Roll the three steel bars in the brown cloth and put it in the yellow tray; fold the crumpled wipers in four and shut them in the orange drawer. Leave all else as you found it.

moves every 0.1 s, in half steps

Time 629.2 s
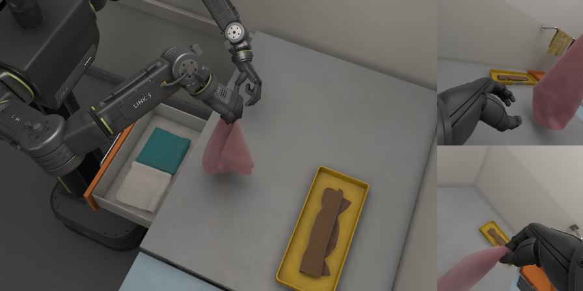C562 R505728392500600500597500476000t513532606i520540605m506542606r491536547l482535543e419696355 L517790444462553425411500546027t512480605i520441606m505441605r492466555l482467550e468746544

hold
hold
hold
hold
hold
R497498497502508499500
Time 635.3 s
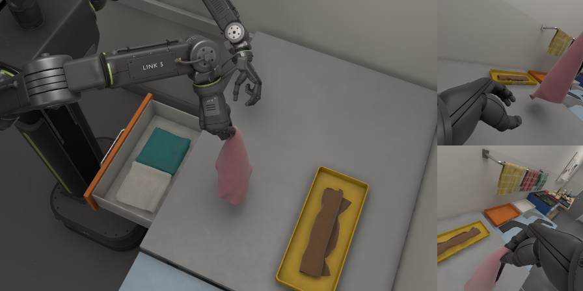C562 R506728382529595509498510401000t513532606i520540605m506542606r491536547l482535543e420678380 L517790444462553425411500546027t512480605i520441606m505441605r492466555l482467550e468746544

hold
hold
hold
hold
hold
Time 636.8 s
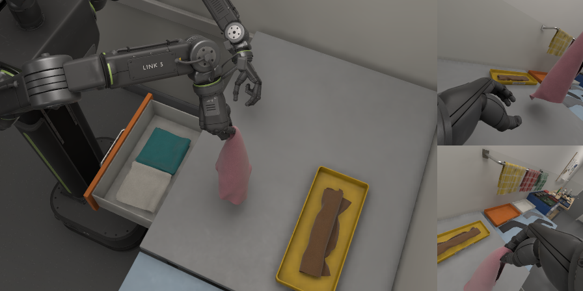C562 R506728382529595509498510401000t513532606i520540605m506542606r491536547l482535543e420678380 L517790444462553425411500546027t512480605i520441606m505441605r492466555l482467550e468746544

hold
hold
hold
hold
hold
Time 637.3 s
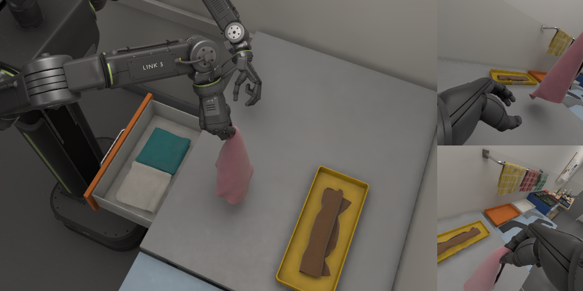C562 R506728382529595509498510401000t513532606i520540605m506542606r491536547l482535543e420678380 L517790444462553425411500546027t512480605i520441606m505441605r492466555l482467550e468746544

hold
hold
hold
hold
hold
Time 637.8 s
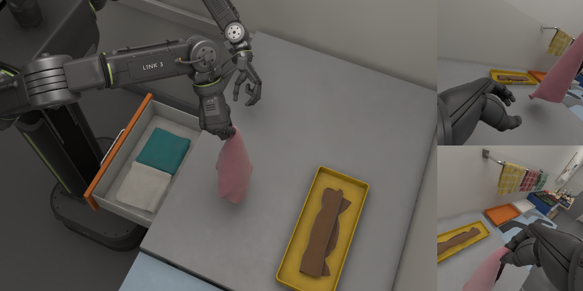C562 R506728382529595509498510401000t513532606i520540605m506542606r491536547l482535543e420678380 L517790444462553425411500546027t512480605i520441606m505441605r492466555l482467550e468746544

hold
hold
hold
hold
hold
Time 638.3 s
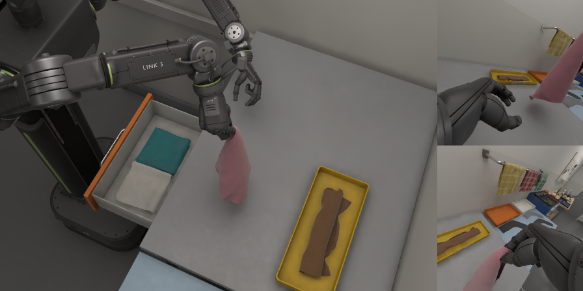C562 R506728382529595509498510401000t513532606i520540605m506542606r491536547l482535543e420678380 L517790444462553425411500546027t512480605i520441606m505441605r492466555l482467550e468746544

hold
hold
hold
hold
hold
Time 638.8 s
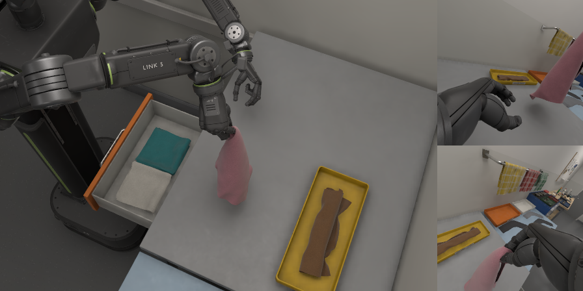C562 R506728382529595509498510401000t513532606i520540605m506542606r491536547l482535543e420678380 L517790444462553425411500546027t512480605i520441606m505441605r492466555l482467550e468746544

hold
hold
hold
hold
hold
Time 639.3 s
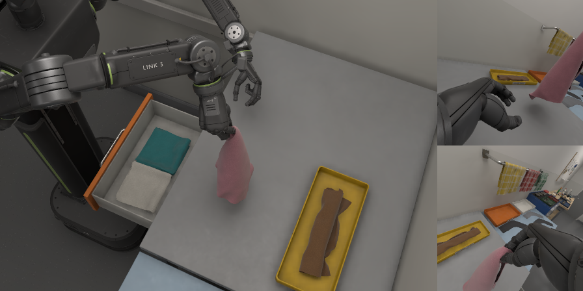C562 R506728382529595509498510401000t513532606i520540605m506542606r491536547l482535543e420678380 L517790444462553425411500546027t512480605i520441606m505441605r492466555l482467550e468746544

hold
hold
hold
hold
hold
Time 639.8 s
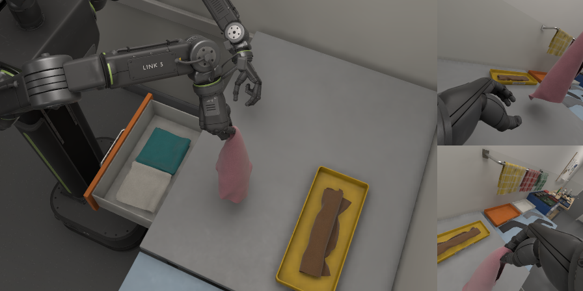C562 R506728382529595509498510401000t513532606i520540605m506542606r491536547l482535543e420678380 L517790444462553425411500546027t512480605i520441606m505441605r492466555l482467550e468746544

hold
hold
hold
hold
hold
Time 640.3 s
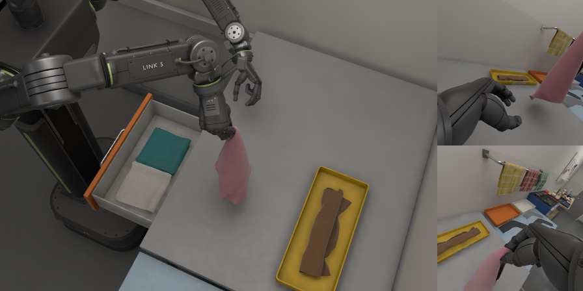C562 R506728382529595509498510401000t513532606i520540605m506542606r491536547l482535543e420678380 L517790444462553425411500546027t512480605i520441606m505441605r492466555l482467550e468746544

hold
hold
hold
R498498499498494501500
R498498499494486502500
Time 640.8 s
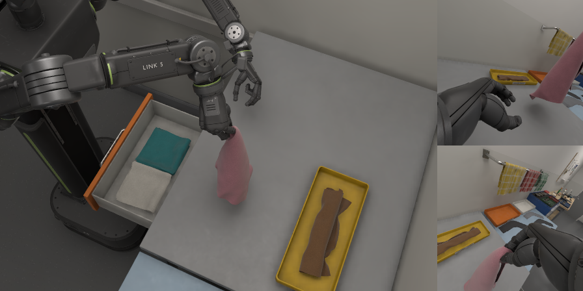C562 R506728382529595509499510400000t513532606i520540605m506542606r491536547l482535543e420678380 L517790444462553425411500546027t512480605i520441606m505441605r492466555l482467550e468746544

R497498497490476503500
R499498496485466504500
R499496496483462505500
R499496496481458507500
R499496496481458507500
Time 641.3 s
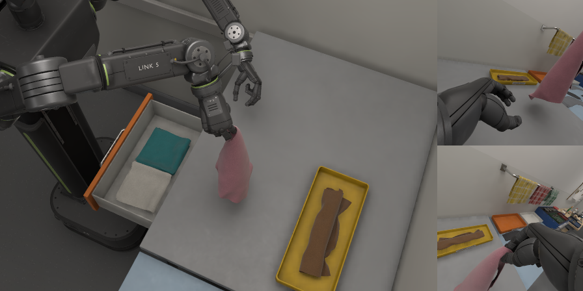C562 R506728382524597505522500402000t513533606i520540605m506542606r491536547l482535543e418677378 L517790444462553425411500546027t512480605i520441606m505441605r492466555l482467550e468746544

R499498496481458507500e491494490
R499498498481458505500
R499498498481458505500
R499496498481458505500
R499496498483458505500e493510469
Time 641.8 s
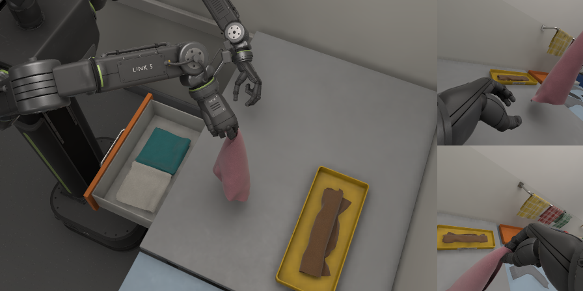C562 R506728382519598498549489413000t513532606i520540605m506542606r491536547l482535543e416676375 L517790444462553425411500546027t512480605i520441606m505441605r492466555l482467550e468746544

R499496498483458505500
R499498498483458505500e497520461
R499498498480462502500e496518464
R498500501476464496500
R498498499472470489500
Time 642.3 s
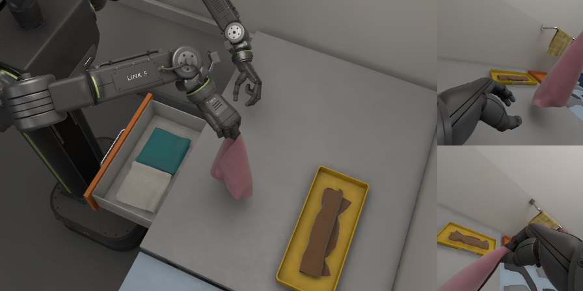C562 R507728381519598490570479431000t513532606i520540605m506542606r491536547l482535543e414678369 L517790444462553425411500546027t512480605i520441606m505441605r492466555l482467550e468746544

R496500501468476482500e492500486
R496500501467478478500e493504483
R497500503466480476500
R497502503468480474500
R496500501468480474500
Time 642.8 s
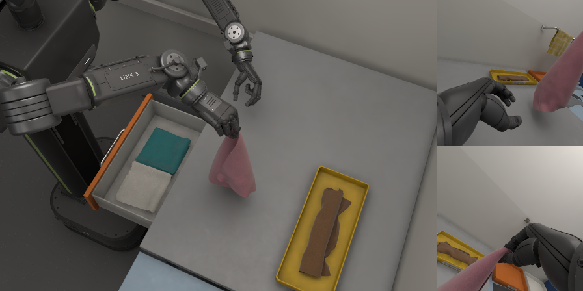C562 R508728381533590474574457448000t513532606i520540605m506541606r491536547l482535543e412678366 L517790444462553425411500546027t512480605i520441606m505441605r492466555l482467550e468746544

R495502504468478474500
R495502504466478474500
R497502503466478476500
R497504503466480476500
R496504501466480476500
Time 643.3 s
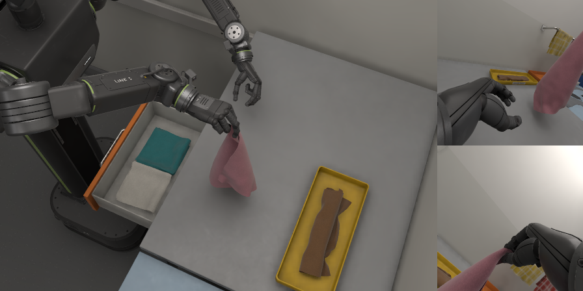C562 R508728381554574460570434473000t513532606i520540605m506541606r491536547l482535543e411678365 L517790444462553425411500546027t512480605i520441606m505441605r492466555l482467550e468746544

R496504501466480474500e510508499
R496504501466480474500
R497502503468480474500
R496502501473482478500
R496502501479484483500e509520487
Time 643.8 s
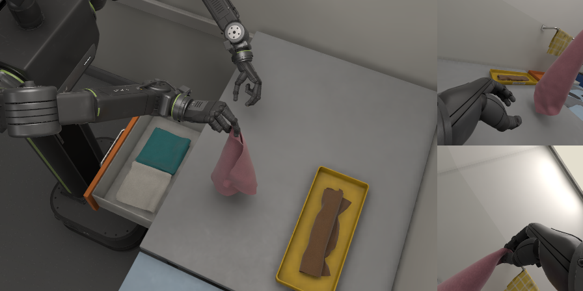C562 R509728382570554454560420497000t513532606i520540605m506541606r491536547l482535543e413679365 L517790444462553425411500546027t512480605i520441606m505441605r492466555l482467550e468746544

R498502499487490489500
hold
hold
hold
R496498499
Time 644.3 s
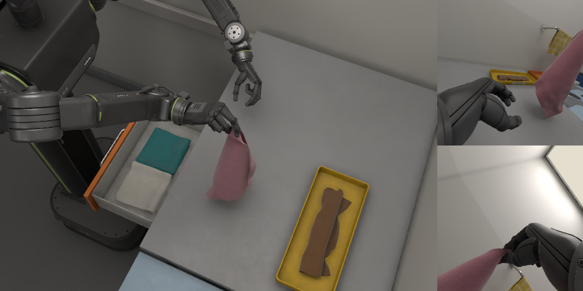C562 R509728382573550454557418503000t513532606i520540605m506541606r491536547l482535543e414681363 L517790444462553425411500546027t512480605i520441606m505441605r492466555l482467550e468746544

hold
hold
hold
hold
hold
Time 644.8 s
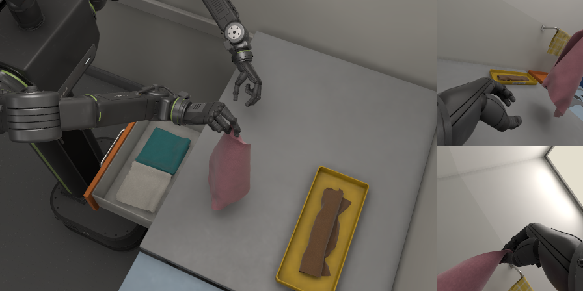C562 R509728381573550454557418503000t513532606i520540605m506541606r491536547l482535543e414681363 L517790444462553425411500546027t512480605i520441606m505441605r492466555l482467550e468746544

hold
hold
hold
hold
hold
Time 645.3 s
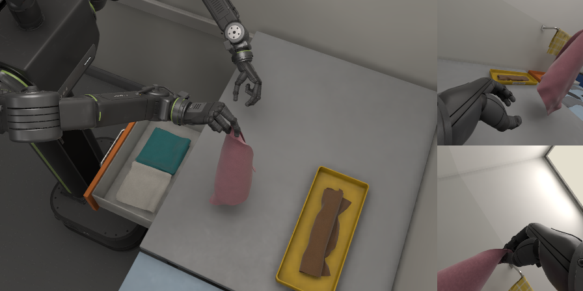C562 R509728382573550454557418503000t513532606i520540605m506541606r491536547l482535543e414681363 L517790444462553425411500546027t512480605i520441606m505441605r492466555l482467550e468746544

hold
hold
hold
hold
hold
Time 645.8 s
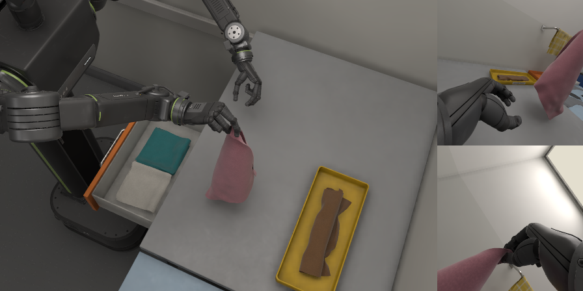C562 R509728382573550454557418503000t513532606i520540605m506541606r491536547l482535543e414681363 L517790444462553425411500546027t512480605i520441606m505441605r492466555l482467550e468746544

hold
hold
hold
hold
hold
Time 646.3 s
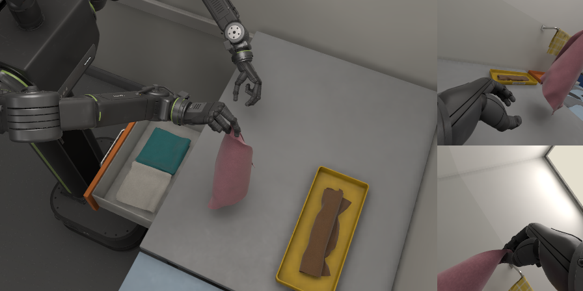C562 R509728382573550454557418503000t513532606i520540605m506541606r491536547l482535543e414681363 L517790444462553425411500546027t512480605i520441606m505441605r492466555l482467550e468746544

hold
hold
hold
hold
hold
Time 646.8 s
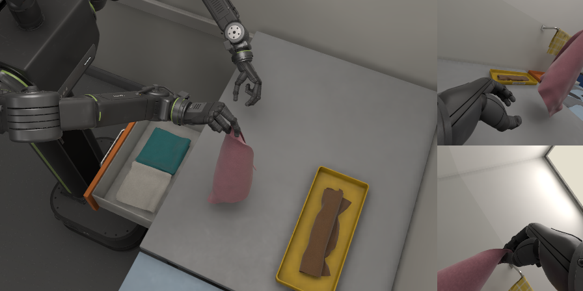C562 R509728382573550454557418503000t513532606i520540605m506541606r491536547l482535543e414681363 L517790444462553425411500546027t512480605i520441606m505441605r492466555l482467550e468746544

hold
hold
hold
hold
hold
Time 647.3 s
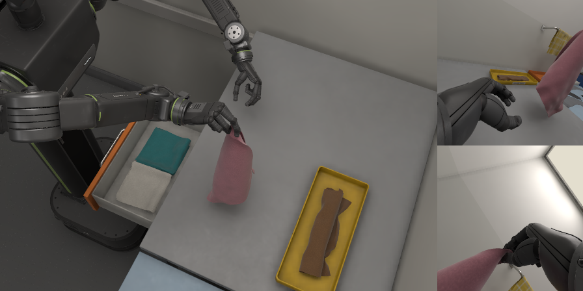C562 R509728382573550454557418503000t513532606i520540605m506541606r491536547l482535543e414681363 L517790444462553425411500546027t512480605i520441606m505441605r492466555l482467550e468746544

hold
hold
hold
hold
hold
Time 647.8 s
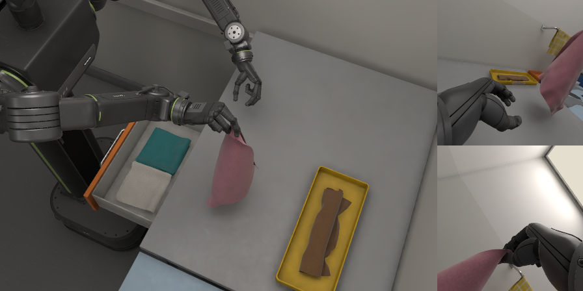C562 R509728382573550454557418503000t513532606i520540605m506541606r491536547l482535543e414681363 L517790444462553425411500546027t512480605i520441606m505441605r492466555l482467550e468746544

hold
hold
hold
hold
hold
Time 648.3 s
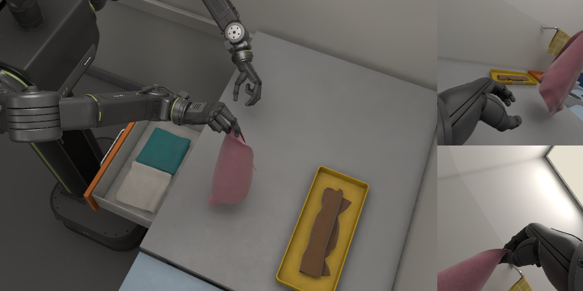C562 R509728382573550454557418503000t513532606i520540605m506541606r491536547l482535543e414681363 L517790444462553425411500546027t512480605i520441606m505441605r492466555l482467550e468746544

hold
hold
hold
hold
hold
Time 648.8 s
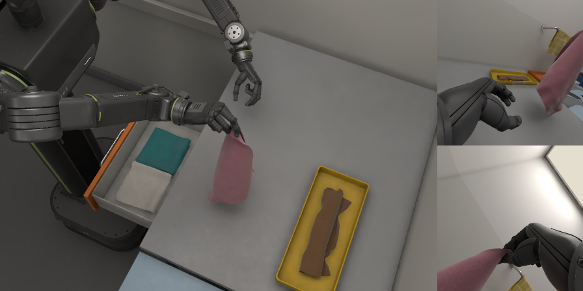C562 R509728382573550454557418503000t513532606i520540605m506541606r491536547l482535543e414681363 L517790444462553425411500546027t512480605i520441606m505441605r492466555l482467550e468746544

R496498499500494500500e498510484
R494498502500486500500e491516467
R492500502500474500500e479526446
R490500501500464500500e469538428
R488500501499458498500e460548418
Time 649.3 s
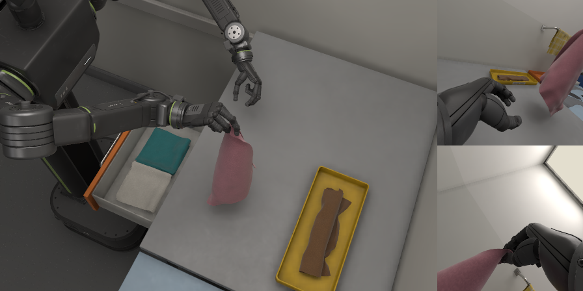C562 R508728383579550464557418511000t513532606i520540605m506541606r491536547l482535543e411684357 L517790444462553425411500546027t512480605i520441606m505441605r492466555l482467550e468746544

R488498501499454498500e457556414
R488498503499454498500e456564417
R488498503500452500500e455570421
R488498503500452500500e457574427
R490498501500452500500
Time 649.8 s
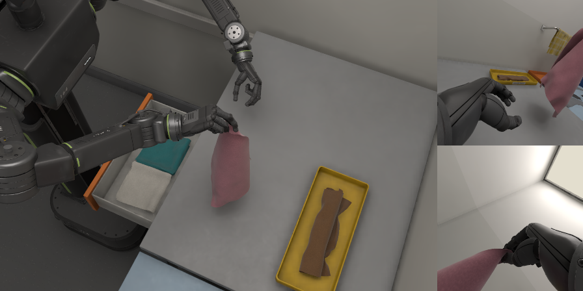C562 R507728385586550490551418527000t513532606i520540605m506541606r491536547l482535543e402695341 L517790444462553425411500546027t512480605i520441606m505441605r492466555l482467550e468746544

R490498501499454498500
R490498503499452498500
R490498503502452499500
R491500505500454500500
R490500503500460500500
